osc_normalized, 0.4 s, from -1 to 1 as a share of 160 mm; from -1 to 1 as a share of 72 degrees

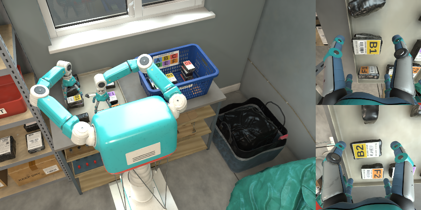R 378 111 127, 0 10 -100, 64 -77 -7, 125, tips 0 -70 123, 69 0 124, 0 69 123, -69 0 124. L 555 269 156, 0 0 -100, 70 -71 0, 126, tips 0 73 123, 72 0 123, 0 -73 123, -73 0 123. Base. Camera -848 212 1447, 62 -25 -75, -37 -93 0

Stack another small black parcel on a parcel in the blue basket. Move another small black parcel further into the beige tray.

[-0.019, 0.073, -0.052, 0.002, -0.005, 0.054, -0.98, 0.000, 0.000, 0.000, 0.000, 0.000, 0.000, 0.000, 0.000, 0.000, 0.000, 0.000, 0.000, -0.001, 0.004, 0.001, -0.002, 0.002, 0.000, -1.00, 0.000, 0.000, 0.000, 0.000, 0.000, 0.000, 0.000, 0.000, 0.000, 0.000, 0.000, 0.000, 0.000, 0.000, 0.000]
